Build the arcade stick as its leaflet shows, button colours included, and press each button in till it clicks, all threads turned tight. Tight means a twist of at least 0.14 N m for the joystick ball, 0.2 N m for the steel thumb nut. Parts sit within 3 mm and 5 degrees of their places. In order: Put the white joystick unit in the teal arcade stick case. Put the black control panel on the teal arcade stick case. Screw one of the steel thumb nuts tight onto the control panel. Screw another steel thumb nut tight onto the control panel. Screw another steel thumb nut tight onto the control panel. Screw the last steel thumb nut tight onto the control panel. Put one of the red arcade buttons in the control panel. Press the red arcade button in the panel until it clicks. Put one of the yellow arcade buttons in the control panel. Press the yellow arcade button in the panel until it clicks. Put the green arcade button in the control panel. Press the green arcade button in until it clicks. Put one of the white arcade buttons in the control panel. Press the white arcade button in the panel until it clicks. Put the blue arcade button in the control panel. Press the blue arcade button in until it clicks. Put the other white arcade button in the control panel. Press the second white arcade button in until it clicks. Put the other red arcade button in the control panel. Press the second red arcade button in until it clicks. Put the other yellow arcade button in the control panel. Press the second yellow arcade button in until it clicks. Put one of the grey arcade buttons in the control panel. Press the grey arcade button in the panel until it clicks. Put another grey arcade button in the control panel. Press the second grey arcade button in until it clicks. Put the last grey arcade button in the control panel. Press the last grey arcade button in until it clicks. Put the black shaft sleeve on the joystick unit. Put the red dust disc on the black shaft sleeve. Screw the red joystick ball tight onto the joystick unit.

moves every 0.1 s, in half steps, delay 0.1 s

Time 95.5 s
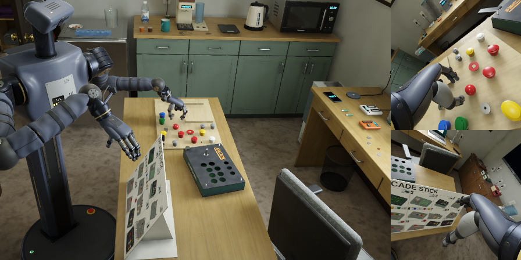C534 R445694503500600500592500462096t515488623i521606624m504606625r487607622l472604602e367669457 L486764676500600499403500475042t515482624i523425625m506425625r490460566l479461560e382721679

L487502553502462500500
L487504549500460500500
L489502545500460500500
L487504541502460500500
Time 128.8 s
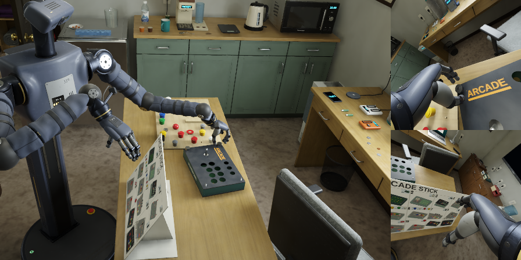C534 R445694503500600500592500462096t515488623i521606624m504606625r487607622l472604602e367669457 L543764622500600500412500453041t515481625i524426625m506425625r490460566l479461559e448726646

L498502502500500500500
hold
hold
L500500498500502500500t500496500i500504500m500504500
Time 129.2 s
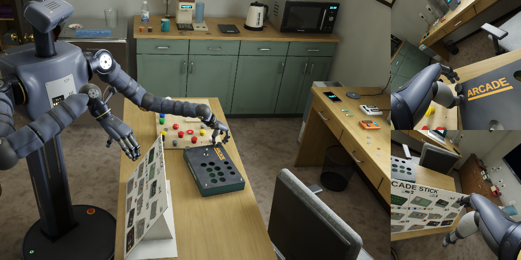C534 R445694503500600500592500462096t515488623i521606624m504606625r487607622l472604602e367669457 L542765622500600500412500452041t515481625i524426625m506425625r490460566l479461559e448727646

L500500498500504500500t500495500i500505500m500505500
L500500500500506500500t500495500m500505500
L500498500500506500500t500495500i500505500m500505500
L500498500500506500500t500495500i500505500m500505500
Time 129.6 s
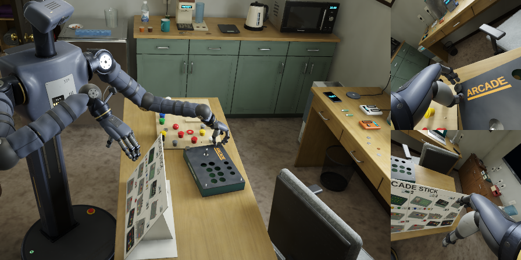C534 R445694503500600500592500462096t515488623i521606624m504606625r487607622l472604602e367669457 L543765622500600500411500455031t516476625i524430625m506430625r490460566l479461559e448726646

L500500500500506500500t499495500i500505500m500505500
L500500500500506500500t499495500i500505500m500505500
L500500500500506500500t500495500i500505500m500505500
L500500502500508500500t500500499i500505500m500505500
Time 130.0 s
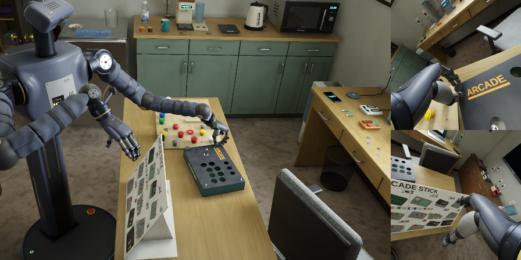C534 R445694503500600500592500462096t515488623i521606624m504606625r487607622l472604602e367669457 L543765622500600500409500459021t515472625i524437625m506436625r490460566l479461559e448726647

L500500502500512500500i500505500m500505500
L500500502500522500500t501486496i499505498m500505497r500500499
L500500500500532500500t502472491i498510496m500510495r500500497l500500498
L498500500500536500500t503463485i497515493m499513492l501500497
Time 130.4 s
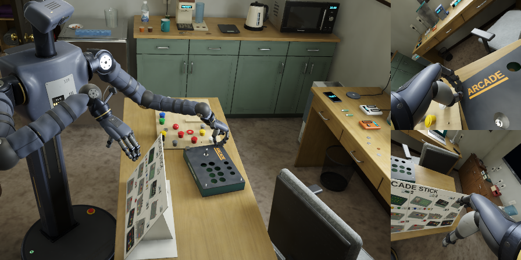C534 R445694503500600500592500462096t515488623i521606624m504606625r487607622l472604602e367669457 L543765622500600500404500471017t516472624i524439625m506440625r490460566l479461559e447726650

L500498500500538500500r500500497
L502498500498540500500t500467485m500514493r500500497l501499497
L502498500498540500500t498468486i497517493m501513494r500500497
L502498500500538500500t496468486r500500497l500500498
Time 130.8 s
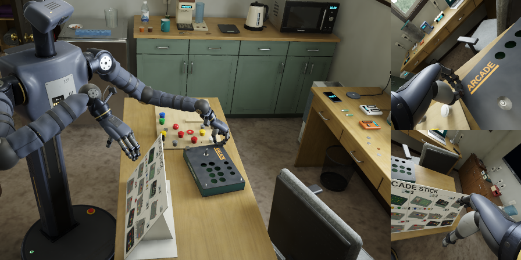C534 R445694503500600500592500462096t515488623i521606624m504606625r487607622l472604602e367669457 L542765622500600500400500498015t521469624i524438625m506441624r490460562l479460555e446723656

L502498498500538500500r500500497l500500498
L502498496498540500500
L500498494498540500500i496519493m499510495r500499497l500499498
L500498494498540498500
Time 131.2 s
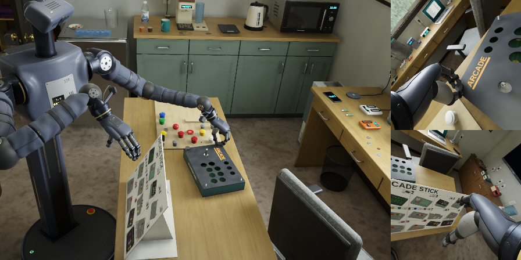C534 R445694504500600500592500462096t515488623i521606624m504606625r487607622l472604602e367669457 L543765623499600500403499526014t517469624i525437625m506443624r490460559l479460553e447719661

L498498494500540498500
L498498494500540500500t497468486m500507496r500499499l500499499
L500498494500540502500i497522492
L500496494500540500500
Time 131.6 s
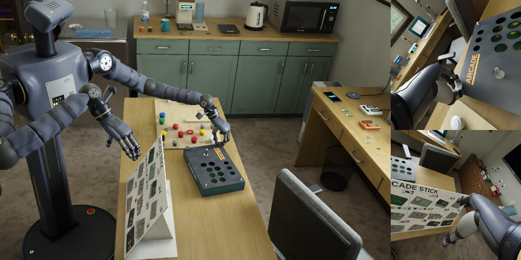C534 R445694503500600500592500462096t515488623i521606624m504606625r487607622l472604602e367669457 L543765623500600500414500551013t520468624i524436626m505445624r490459557l478459552e448715664

L500496492498538500500t493469486r500499499
L498496492498526500500
R498500496 Lt501472488i497523491m500504498r500499499
Lt510471487i498521492m500508495
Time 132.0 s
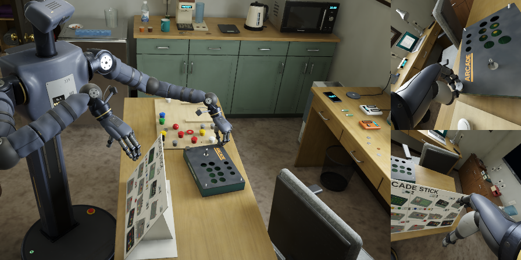C534 R445694504500600500592500462096t515488623i521606624m504606625r487607622l472604602e367669457 L544765623500600500427500568000t505458620i523437626m506448622r490458556l478459551e451713663

Lt513481492i498519493
L490502501
R498498504 L488502501t509497499i499507497m499504497r500500502l500500501
L488502501t506517505i500494500m500491500r500502506l501502505
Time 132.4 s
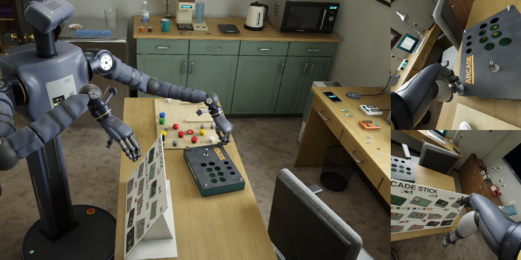C534 R445694503500600500592500461096t515488623i521606624m504606625r487607622l472604602e367669457 L544764622501600500427501569000t508448617i523442625m507443624r490458556l478459551e452713662

L488500501t506532507i501484500m500483501
L488498499t506537508i501483501m500484501r500502508l501502507
Lt506538507
L492502500t507524502i500495500r500500503l500500503
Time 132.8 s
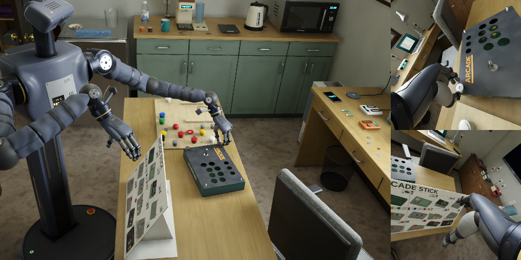C534 R445694503500600500592500462096t515488623i521606624m504606625r487607622l472604602e367669457 L543764622500600500428500569034t513476623i524426625m507427625r490460564l479461558e452713663

R500500500 L480496499t502504501r500500501
L458492501500496500500t501495500i500501500
L442492504500482500500t499492500i500501500
R496498500 L434494506500470502500t499495500
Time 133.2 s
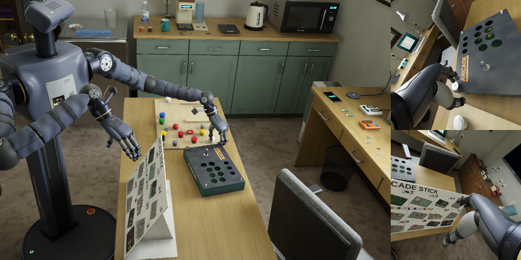C534 R445694503500600500592500462096t515488623i521606624m504606625r487607622l472604602e367669457 L537763622501600500426501567048t516486625i524424625m507422626r490460566l479461559e448713667

L421504507500464502500m500507499
L413506511502460502500m499512498
L407504510500460502500m500503499
L403504508500460502500m500499500e407538512
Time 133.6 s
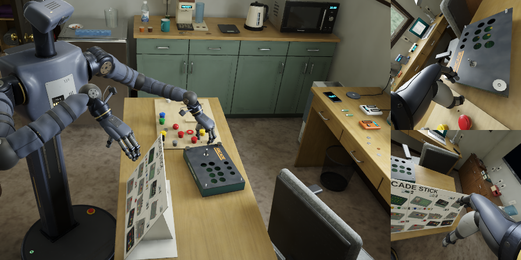C534 R445694503500600500592500462096t515488623i521606624m504606625r487607622l472604602e367669457 L521763624500600500411500545042t515482625i524425625m506426625r490460566l479461559e434715677

L399504508500460502500e404544500
L399504508502460500500
L401504508502462500500
L401506508500462502500
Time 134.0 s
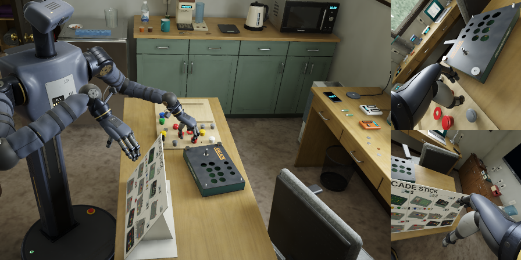C534 R445694503500600500592500462096t515488623i521606624m504606625r487607622l472604602e367669457 L499763626501600500402501517043t515482625i524425625m507424625r490460566l479461559e413723678

L407506508500460502500
L415508507500460502500
L426510503500464502500
L436512504502470502500
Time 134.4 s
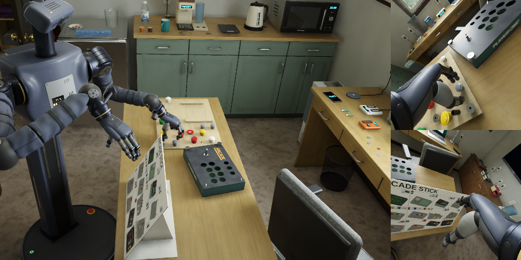C534 R445694503500600500592500462096t515488623i521606624m504606625r487607622l472604602e367669457 L481764628501600499401501489043t515482625i524425625m507424625r490460566l479461559e393729673

L448516503502482502500
L460518504
L476514503
hold
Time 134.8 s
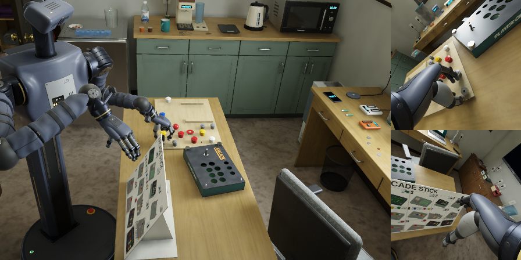C534 R445694503500600500592500462096t515488623i521606624m504606625r487607622l472604602e367669457 L470768628500600500402500478043t515482625i524425625m507424625r490460566l479461559e380730668

hold
hold
hold
L502518498t500495500i500504500m500504500
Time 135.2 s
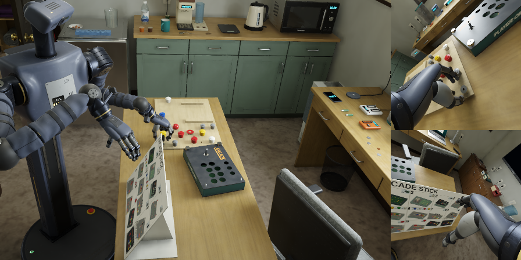C534 R445694503500600500592500462096t515488623i521606624m504606625r487607622l472604602e367669457 L470768628500600500402500478043t515482625i524425625m507424625r490460566l479461559e379730668

L502536498t500494500i500505500m500505500
L502540500t500494500m500505500e494502496
L500530500t500494500i500505500m500505500e496500498
L500518500t500495500i500505500m500505500e496500498
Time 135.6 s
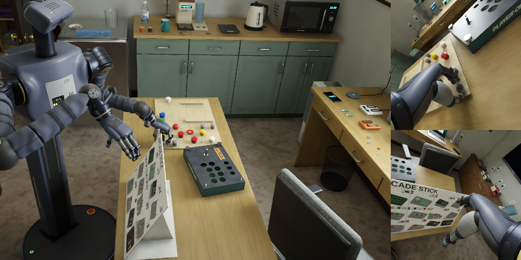C534 R445694503500600500592500462096t515488623i521606624m504606625r487607622l472604602e367669457 L470774628500600500402500478032t515477625i524430625m507429625r490460566l479461559e378730667

L500510500t500495500i500505500m500505500e496500498
Lt500494500i500505500m500505500e498500500
Lt500494499i500505500m500505500
L500500500t500494499i500505500m500505500
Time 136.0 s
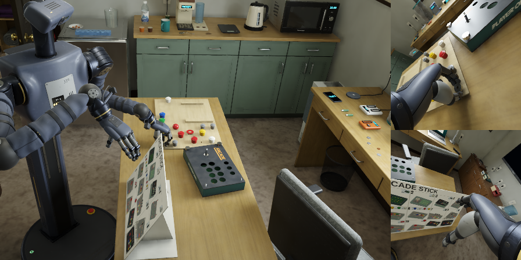C534 R445694503500600500592500462096t515488623i521606624m504606625r487607622l472604602e367669457 L470776628500600500402500478021t515471625i524435625m507435625r490460566l479461559e378730666

Lt500500499i499500500m500505500
Lt501496499i499503499m500501499
Lt501489497i499505498m500503498r500499499l500500499
Lt502482495i499508498m499505497r500500497l500500497
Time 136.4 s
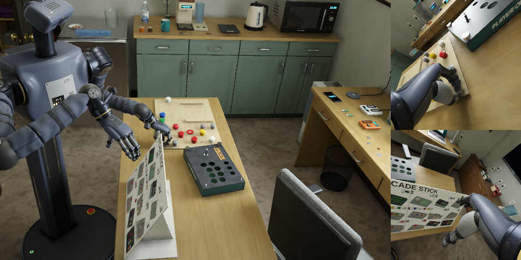C534 R445694503500600500592500462096t515488623i521606624m504606625r487607622l472604602e367669457 L470776628500600500402500478019t515471625i524436626m507438625r490460566l479461559e378730666

Lt501486496i499507498m499505498l501500497
Lr500500497
Li499508498m500505498r500500497l501499498
Ll500500498
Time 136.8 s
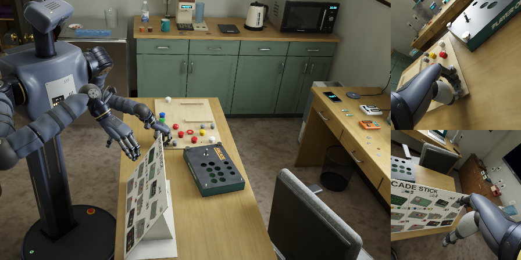C534 R445694503500600500592500462096t515488623i521606624m504606625r487607622l472604602e367669457 L470776628500600500402500478016t514468624i524436626m506438625r491460562l479461557e378730666

L500496500i498509498r500500497l500500498
L502476500t502487496r500500497l500500498
L504450498i498509497m500506498l500499498
L516426493500498500500t502486496r499499497l500499498
